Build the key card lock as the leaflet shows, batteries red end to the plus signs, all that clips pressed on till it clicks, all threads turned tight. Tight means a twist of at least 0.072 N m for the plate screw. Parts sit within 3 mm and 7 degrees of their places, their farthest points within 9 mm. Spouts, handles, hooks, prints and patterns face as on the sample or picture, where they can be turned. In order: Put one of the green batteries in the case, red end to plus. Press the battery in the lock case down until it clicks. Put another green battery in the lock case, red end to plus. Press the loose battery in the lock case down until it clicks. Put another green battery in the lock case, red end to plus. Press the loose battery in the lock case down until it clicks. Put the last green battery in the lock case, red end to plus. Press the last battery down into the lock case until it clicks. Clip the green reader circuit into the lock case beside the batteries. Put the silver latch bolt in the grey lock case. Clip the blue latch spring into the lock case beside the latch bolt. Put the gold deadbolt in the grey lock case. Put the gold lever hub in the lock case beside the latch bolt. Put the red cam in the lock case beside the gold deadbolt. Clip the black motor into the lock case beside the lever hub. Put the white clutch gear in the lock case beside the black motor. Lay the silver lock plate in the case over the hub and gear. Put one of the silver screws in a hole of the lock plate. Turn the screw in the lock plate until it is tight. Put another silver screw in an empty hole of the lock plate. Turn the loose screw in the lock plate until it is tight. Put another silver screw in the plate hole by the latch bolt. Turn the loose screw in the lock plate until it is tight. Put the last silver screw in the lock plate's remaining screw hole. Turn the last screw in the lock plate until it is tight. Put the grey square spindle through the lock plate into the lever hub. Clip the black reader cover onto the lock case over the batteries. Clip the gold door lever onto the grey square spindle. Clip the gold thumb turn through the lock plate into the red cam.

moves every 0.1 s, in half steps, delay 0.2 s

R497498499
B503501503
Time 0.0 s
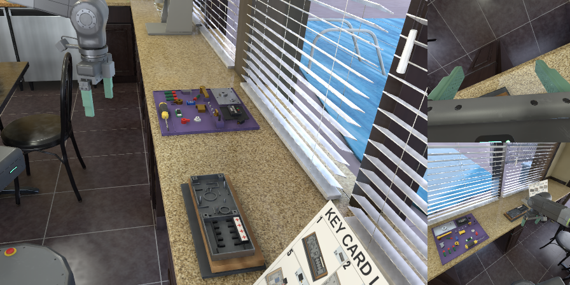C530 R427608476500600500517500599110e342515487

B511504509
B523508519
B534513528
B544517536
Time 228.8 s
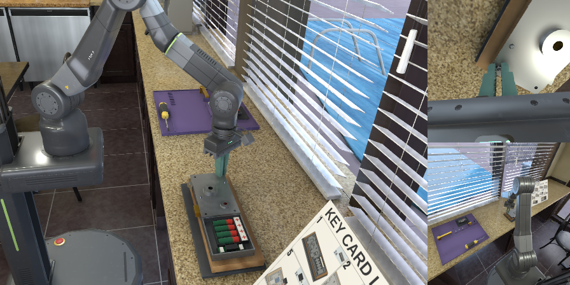C530 R511654467500600500419500441007e448536500

R496498502500610500500
R496498502500612500500
R496498502500612500500
R496498502500610500500
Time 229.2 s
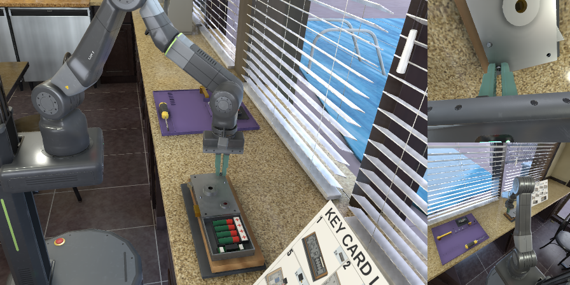C530 R511654467500600500402500519007e448536500

R496498502500610500500
R496498502500612500500
R496498502500612500500
R496498502500612500500
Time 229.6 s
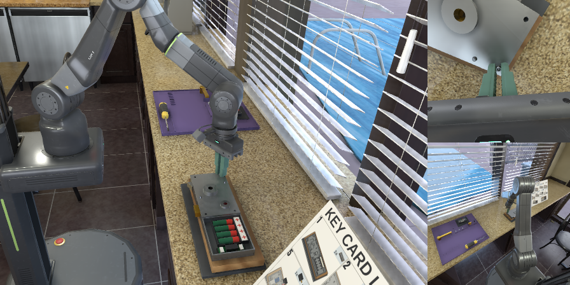C530 R511654467500600500448500585007e448536500

R496498502500612500500
R496498502500610500500
R496498502500610500500
R496498502500612500500
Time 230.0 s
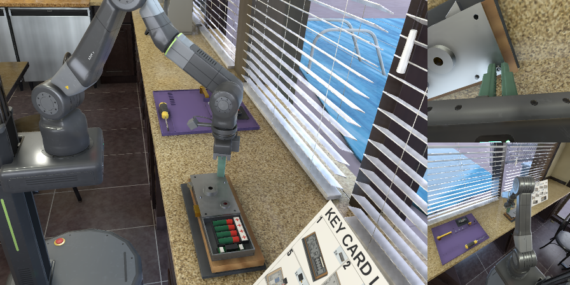C530 R511654467500600500528500596007e448536500

R496498502500612500500
R497498504500610500500
R497498504500610500500
R497498504500612500500
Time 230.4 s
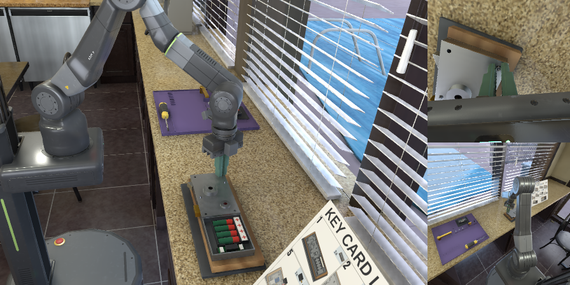C530 R511654467500600500590500544007e448536500

R497498504500612500500
R497498504500610500500
R497498504500610500500
R497498504500612500500
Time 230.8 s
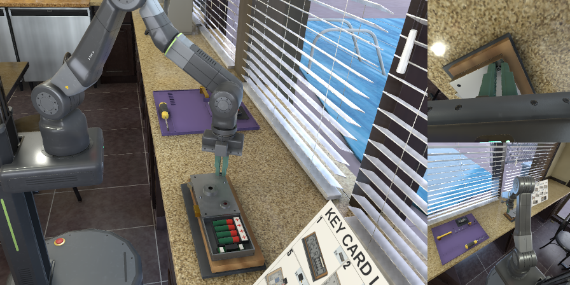C530 R511654467500600500593500463007e448536500

R497498504500612500500
R497498504500610500500
R497498504500602500500
R499498503500566500500
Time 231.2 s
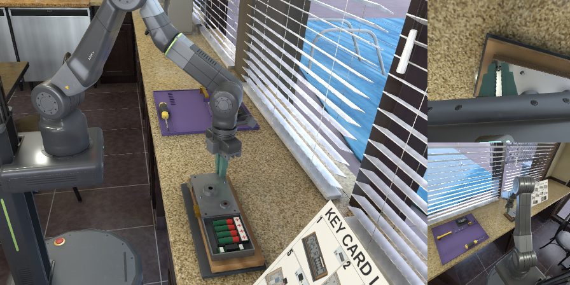C530 R511654467500600500545500411007e448536500

hold
hold
hold
R499498503501498497510
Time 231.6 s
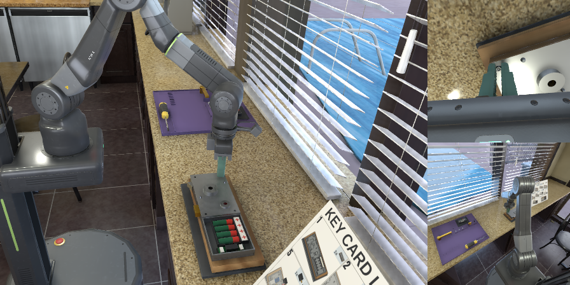C530 R511654467499600500497500400007e448536500

R497498504501488497507
R497498504500450500500
R498498501500410500500
R498498501500392500500
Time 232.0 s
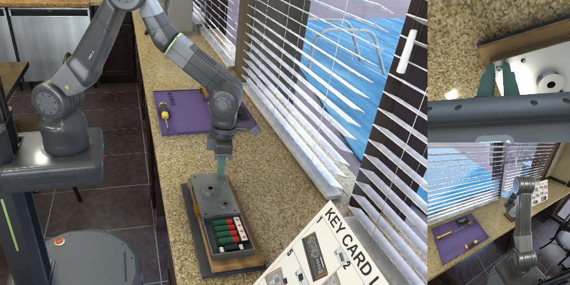C530 R511654467500600500513500401014e448536500

R498498501500390500500
R498498501500390500500
R498498501500388500500
R496498502500388500500
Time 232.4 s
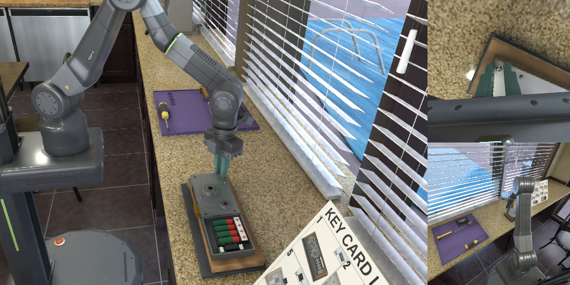C530 R511654467500600500581500441014e448536500

R496498502500388500500
R498498501500390500500
R498498501500390500500
R498498501500388500500
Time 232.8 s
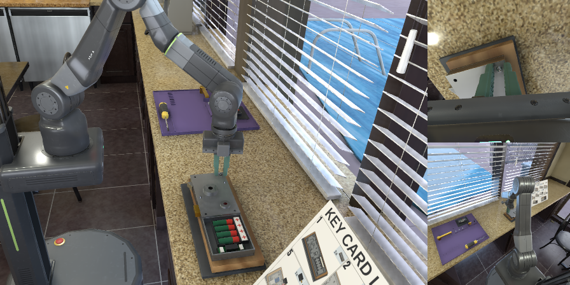C530 R511654467500600500598500520014e448536500

R498498501500388500500
R498498501500390500500
R496498502500390500500
R496498502500388500500
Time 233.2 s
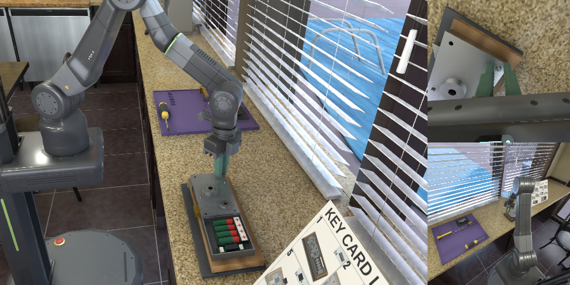C530 R511654467500600500560500580014e448536500

R498498501500388500500
R498498501500390500500
R498500501500390500500
R496498502500388500500
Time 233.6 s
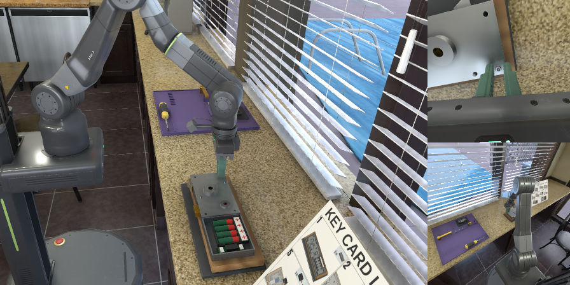C530 R511654467500600500471500596014e448536500

R496498502500388500500
R498498501500390500500
R498498501500390500500
R498498501500388500500
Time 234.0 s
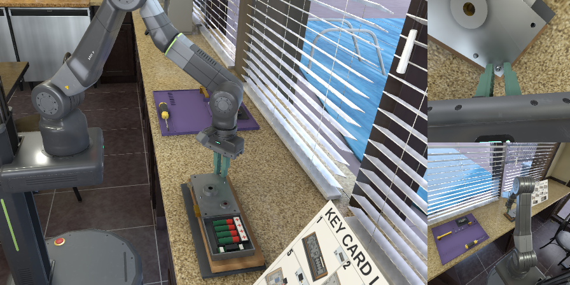C530 R511654467500600500410499544014e448536500

R496498502499388498500
R496498502499390498500
R498498501500390500500
R499498503500388500500
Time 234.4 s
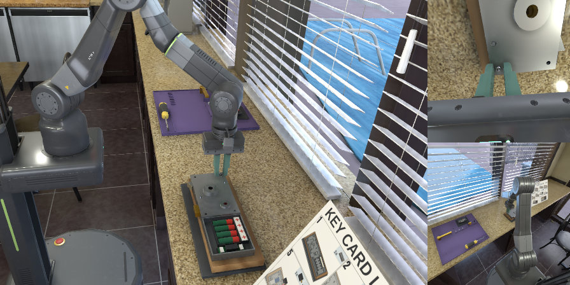C530 R511654467500600500407500463014e448536500

R498498501500396500500
R496498502500434500500
hold
hold
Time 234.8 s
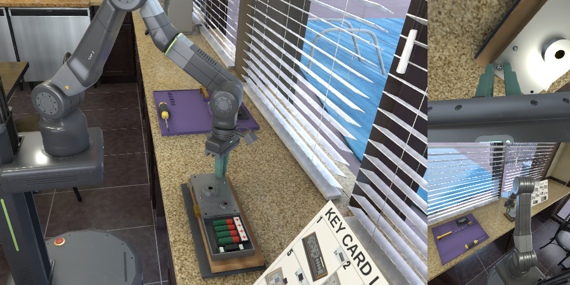C530 R511654467500600500450500414014e448536500

hold
R498498501500500500486
hold
hold
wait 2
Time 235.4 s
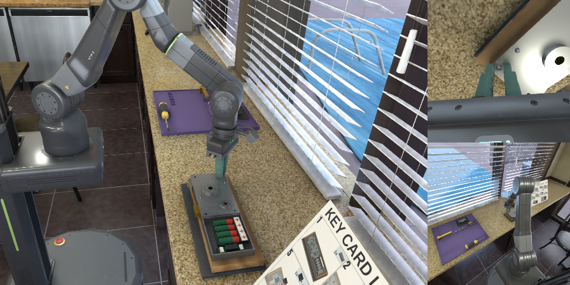C530 R511654467499600500454500411012e448536500

hold
R498498501499524498500
R498498501499564498500
R498498501500592500500
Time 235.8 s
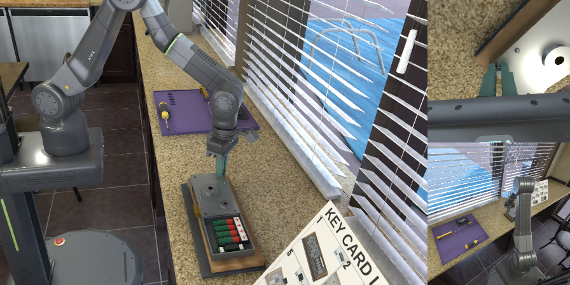C530 R511654467500600500448500415007e448536500

R498498501500602500500
R498498501500604500500
R498498501500604500500
R498498501500604500500
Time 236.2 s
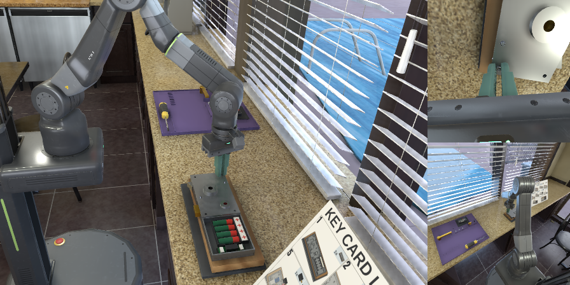C530 R511654467500600500404500471007e448536500

R496498502500604500500
R496498502500604500500
R496498502500604500500
R496498502498604501500
